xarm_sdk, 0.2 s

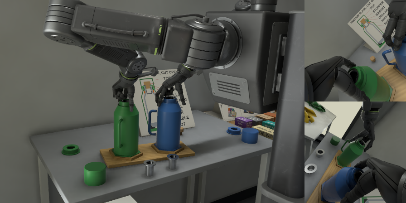R 409 -30 201, -2 -4 -100, 57 82 -4, 81, tips 13 -8 104, 20 87 105, 5 87 105, -8 34 55, -17 33 50. L 466 134 203, -2 0 -100, -97 25 2, 81, tips 13 8 104, 19 -85 106, 5 -86 105, -8 -34 55, -18 -33 50. Base. Camera -402 738 501, 74 -62 -26, -63 -77 3
right.set_servo_cartesian([408.9, -30.4, 201.1, -177.7, 0.3, 145.4])
right.set_gripper_position(850)
right.move_thumb(12.9, -8.0, 104.1)
right.move_index(20.3, 86.7, 105.1)
right.move_middle(5.2, 86.5, 105.3)
right.move_ring(-7.9, 33.5, 55.2)
right.move_little(-17.5, 32.7, 49.7)
left.set_servo_cartesian([465.6, 133.5, 203.0, 178.9, -0.1, -104.6])
left.set_gripper_position(850)
left.move_thumb(13.0, 7.9, 104.1)
left.move_index(19.5, -85.5, 105.5)
left.move_middle(5.3, -86.3, 105.0)
left.move_ring(-8.2, -33.5, 55.2)
left.move_little(-18.0, -33.0, 50.0)
base.move(0.0, 0.0, 0.0)

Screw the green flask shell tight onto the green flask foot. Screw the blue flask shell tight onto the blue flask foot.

right.set_servo_cartesian([414.5, -29.9, 204.6, -179.5, 0.1, 165.0])
right.move_thumb(12.8, -8.1, 104.2)
right.move_index(20.3, 86.8, 105.5)
right.move_middle(5.2, 86.7, 105.3)
right.move_little(-17.8, 32.7, 49.6)
left.set_servo_cartesian([467.6, 132.9, 204.9, 179.9, -0.1, -83.8])
left.move_thumb(13.0, 8.0, 104.3)
left.move_index(19.5, -86.4, 105.5)
left.move_middle(5.3, -86.4, 105.0)
left.move_ring(-8.2, -33.4, 55.1)
left.move_little(-17.9, -33.0, 50.1)
base.move(0.0, -0.1, 0.0)
